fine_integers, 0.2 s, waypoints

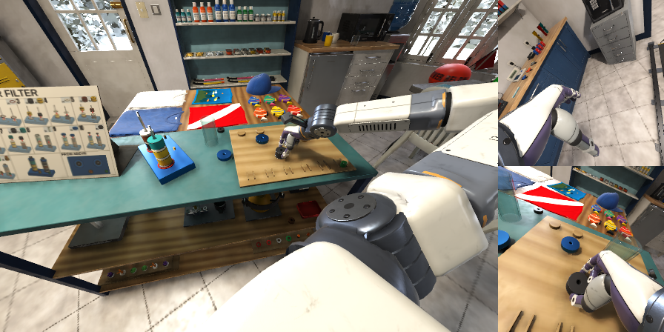R 397 -501 35, 18 23 -96, 79 -62 0, 25, tips 15 18 124, 15 73 125, 6 43 71, -10 40 63, -21 39 56. L 100 731 205, 0 0 -100, 12 -99 0, 96, tips 15 12 123, 21 -106 124, 4 -106 125, -13 -107 122, -28 -104 102. Base. Head -43 44. Camera 110 -56 446, 53 -49 -69, -68 -73 0
39679,-50110,3457,-26834,-13048,-3959,2514,1506,1774,12411,1466,7251,12509,622,4327,7065,-975,4007,6267,-2081,3916,5613,10036,73103,20467,31351,1945,-68,9600,1504,1198,12309,2110,-10567,12423,398,-10621,12530,-1255,-10690,12154,-2815,-10437,10222,0,0,0,-7500,7681

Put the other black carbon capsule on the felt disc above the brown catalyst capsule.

39683,-50101,3468,-26831,-13049,-3961,1046,1594,3292,12135,1601,5943,12231,620,4327,6836,-975,3998,6051,-2036,3986,5502,10037,73105,20462,31350,1944,-69,9600,1503,1196,12309,2111,-10564,12424,398,-10617,12530,-1256,-10692,12153,-2816,-10435,10223,0,0,0,-7494,7678
